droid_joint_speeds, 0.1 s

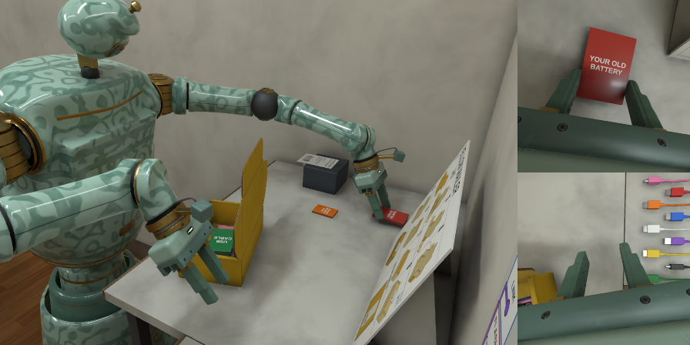R joints 112 54 -100 130 83 -89 101, 537 -202 895, 56 4 -83, 10 -100 2, 40. L joints 99 33 -95 48 106 -63 24, 764 320 808, 44 -8 -89, -16 -99 1, 57. Torso joints 199. Base. Camera 786 -617 1335, -35 83 -43, 92 39 1

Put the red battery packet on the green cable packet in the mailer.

[-0.01, -0.02, -0.01, -0.02, -0.01, 0.01, 0.00, 0.63, 0.53, 0.55, -0.33, 1.13, 0.51, -0.79, 0.34, 0.52, 0.003, 0.000, 0.000, 0.00]
